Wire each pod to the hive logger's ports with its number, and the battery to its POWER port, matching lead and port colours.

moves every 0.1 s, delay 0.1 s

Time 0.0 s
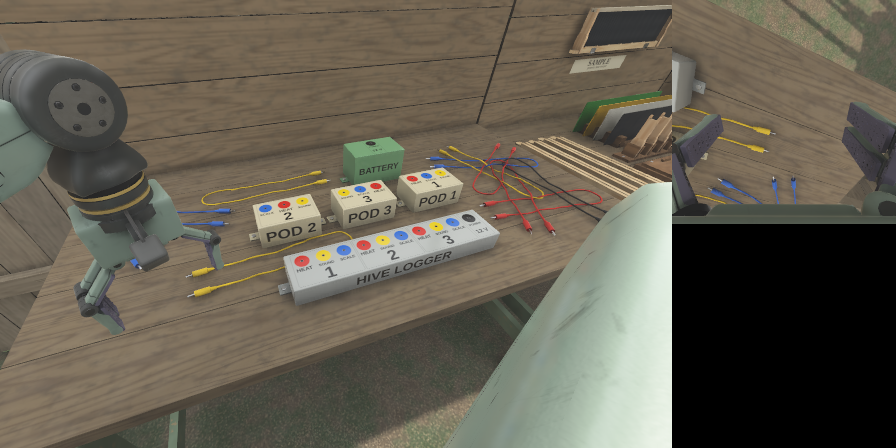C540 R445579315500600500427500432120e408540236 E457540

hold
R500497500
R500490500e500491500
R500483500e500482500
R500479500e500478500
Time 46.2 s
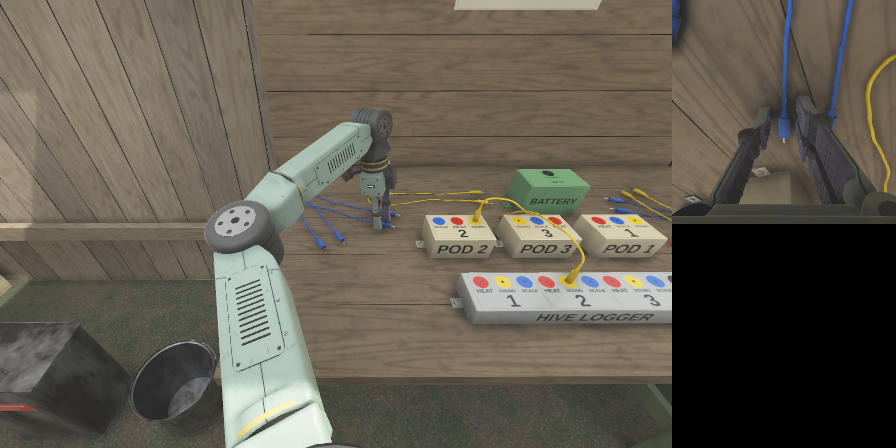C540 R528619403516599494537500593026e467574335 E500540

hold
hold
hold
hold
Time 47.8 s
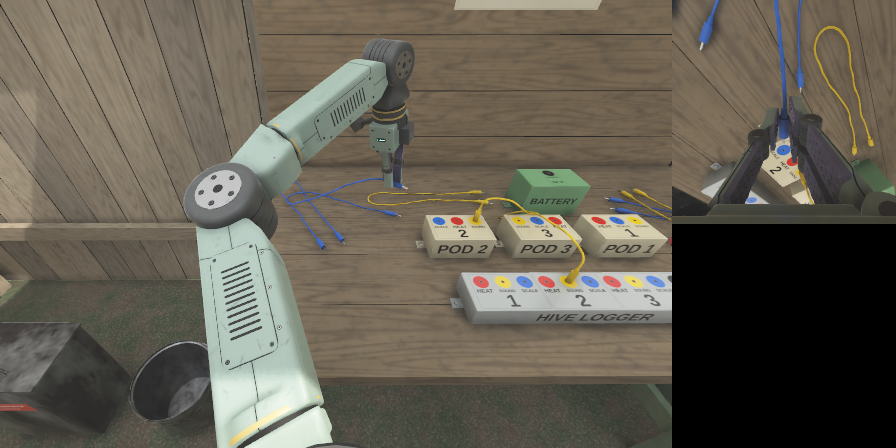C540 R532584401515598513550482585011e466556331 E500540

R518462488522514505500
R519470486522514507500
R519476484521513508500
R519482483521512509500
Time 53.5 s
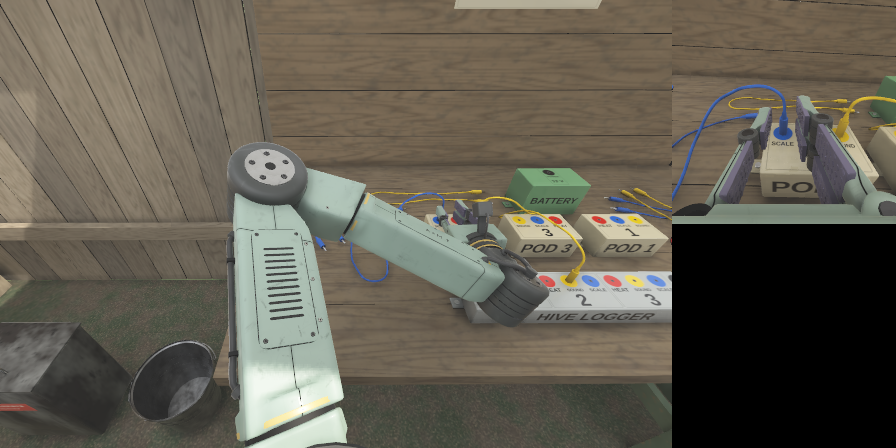C540 R561592376501520598600494501026e477551334 E500540

R491462495485496479500
R490465505483495477500
R490469513483493477500
R490475519483492477500
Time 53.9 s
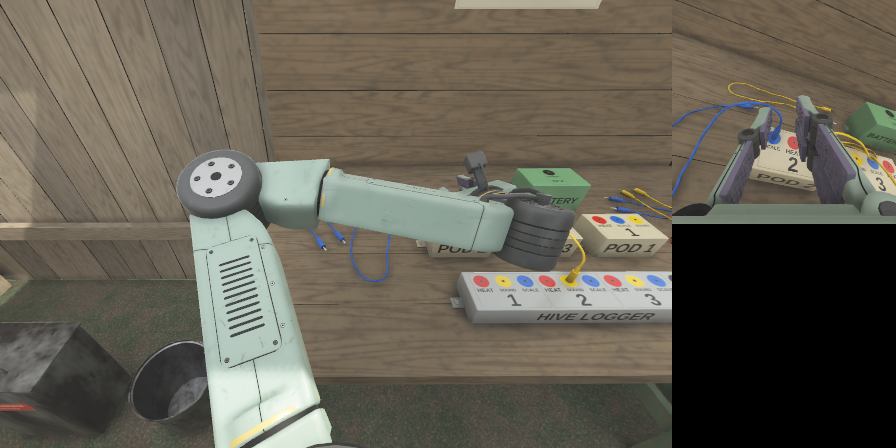C540 R557576375504541591593466512026e466552330 E500540

R490480521484491479500
R489484523484489480500
R489488525483488480500
R489493526483488481500
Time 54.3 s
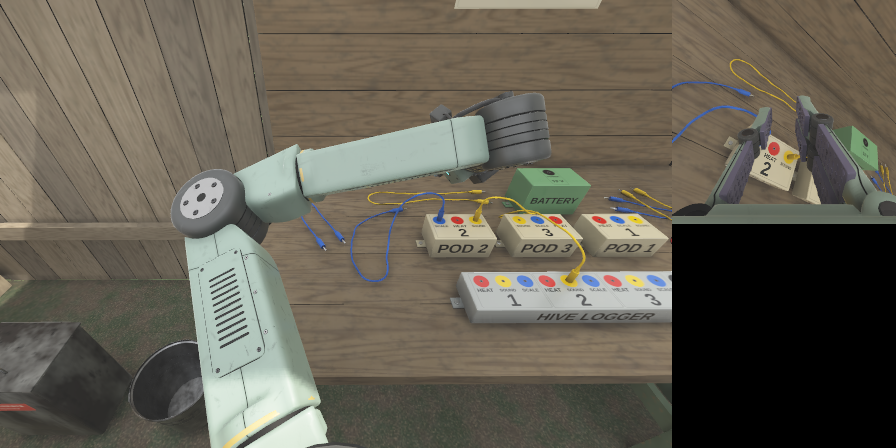C540 R553568384507561579575445536026e463559331 E500540

R488496526483487482500
R488501525483485484500
R488505526482484485500
R489509525481483486500e508494502
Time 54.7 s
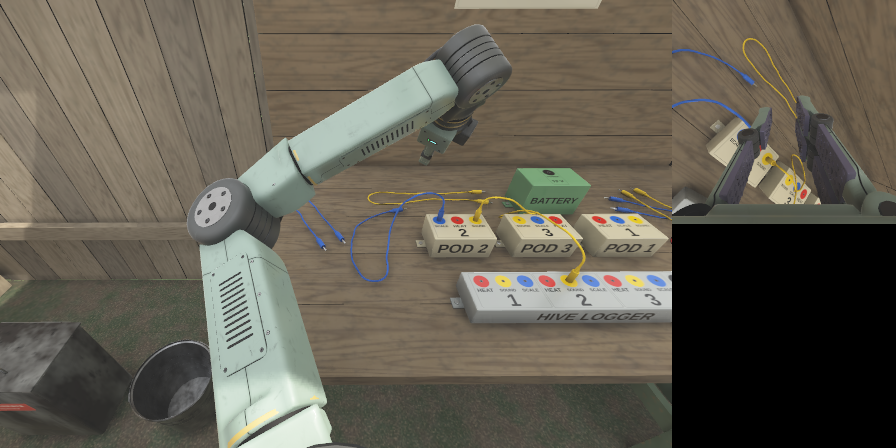C540 R547567396511578562549442565026e465564333 E500540

R489512524482483486500e506492501
R489514522482482488500e511501504
R490520521482482490500
R491525520481480491500
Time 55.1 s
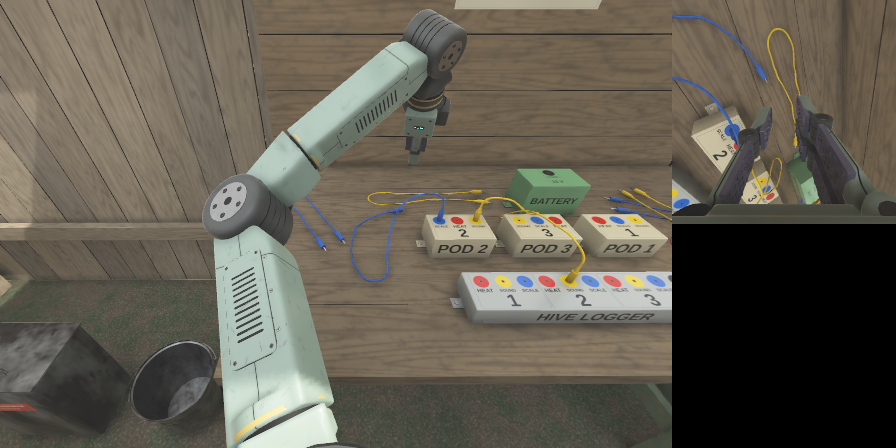C540 R543573406514590541518457589026e470563335 E500540

R491527518481480492500
R492530516481480493500
R493534514482480495500
R495535511484482497500
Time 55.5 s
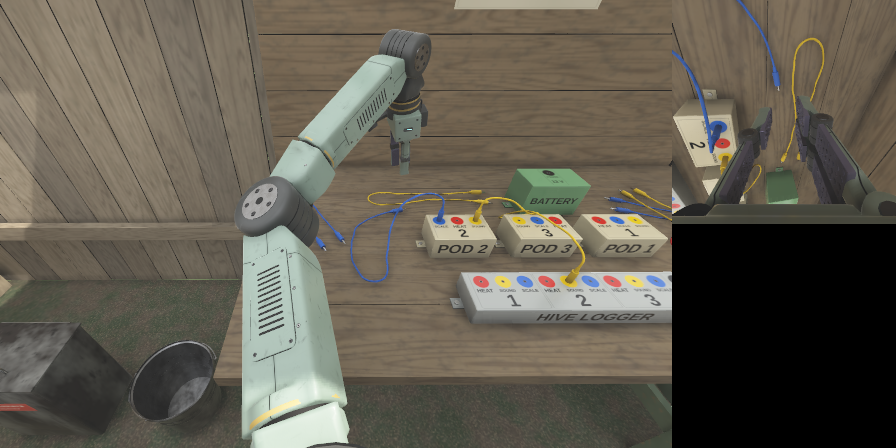C540 R539585413516597518487484598026e479566338 E500540

R496534507487486498500
R498531504493492499500
R499526502
R499516501
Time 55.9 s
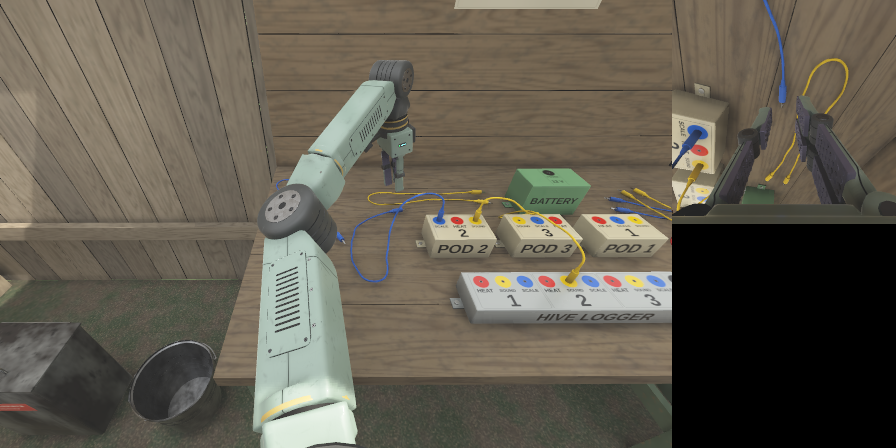C540 R538600416517598505470501595026e486570340 E500540

hold
R500500500
hold
R500503500
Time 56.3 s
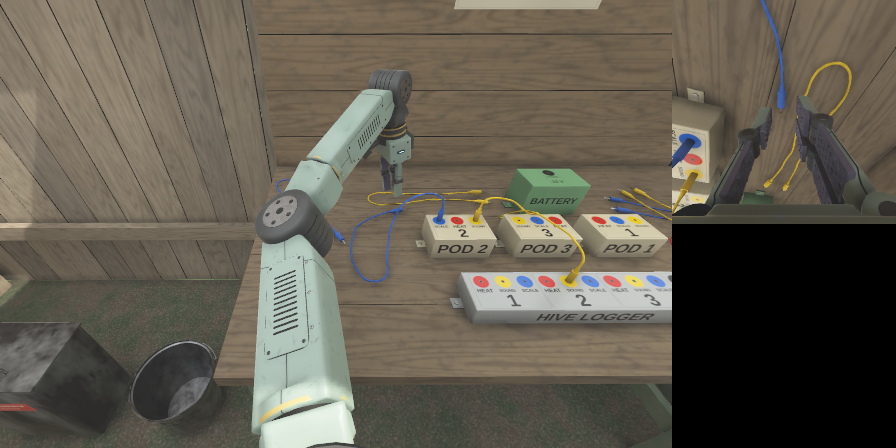C540 R538602416517598505470500595026e485573340 E500540

R501516499500502500500
R502530498500503500500
R502534498500503500500
R500529499
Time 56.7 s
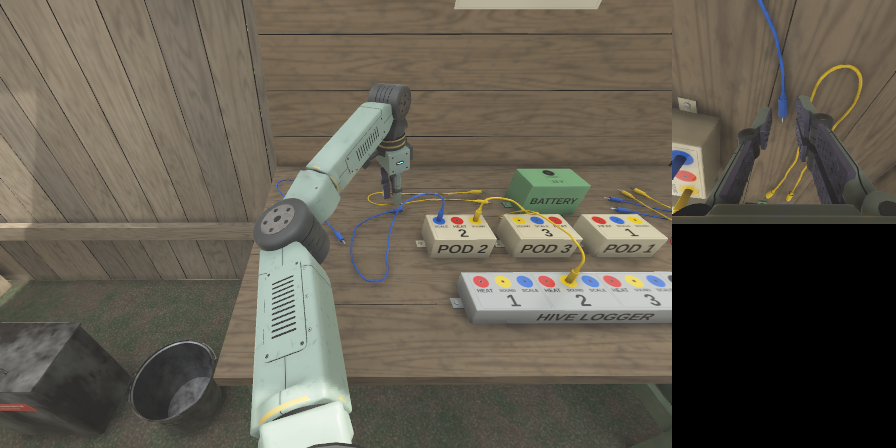C540 R538611416517598505473500596026e483577339 E500540

R500520500500501500500
R500514500
hold
R500502500
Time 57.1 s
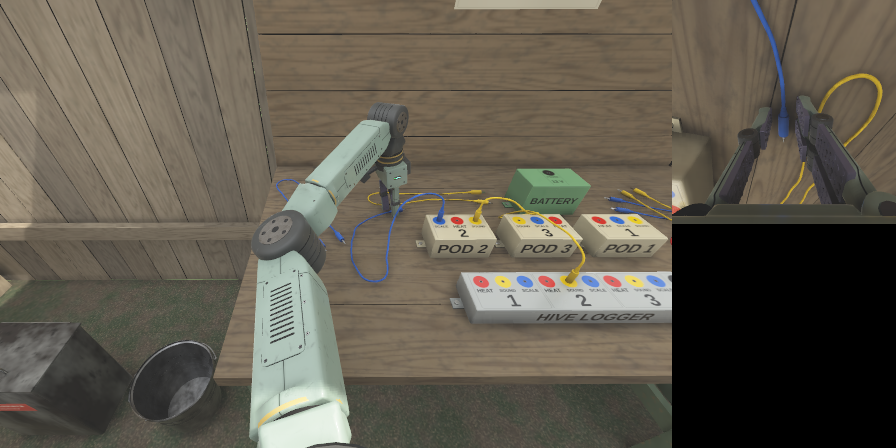C540 R538619416517598505474500597026e481582339 E500540

hold
hold
R500502500500500500474
hold
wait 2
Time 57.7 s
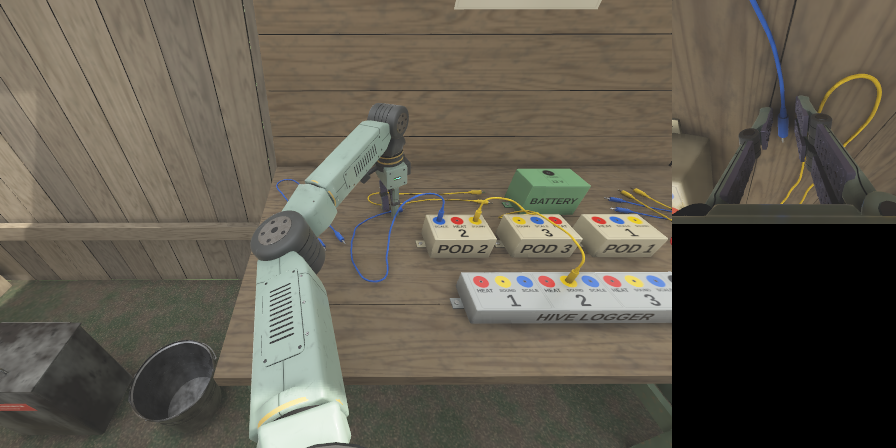C540 R538619416517598505474499597022e481583339 E500540

R500501499
hold
hold
hold
